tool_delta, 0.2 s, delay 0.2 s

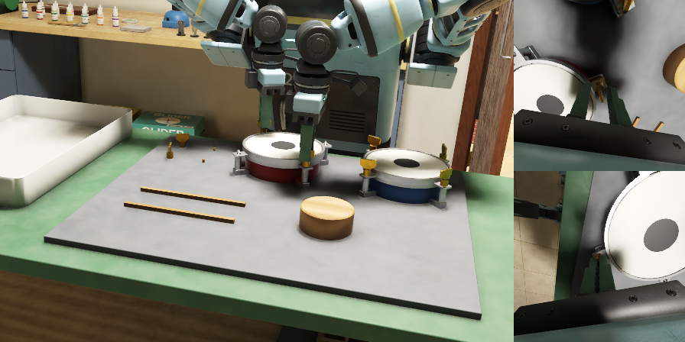R 36 404 1300, 0 100 1, 24 1 -97, 3. L 114 404 1119, 0 100 1, -22 1 -97, 28. Base. Camera 489, 2 37 93, 100 -5 0

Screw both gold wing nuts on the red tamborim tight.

R500500499499499500541 L501500500500500501472 B500500500
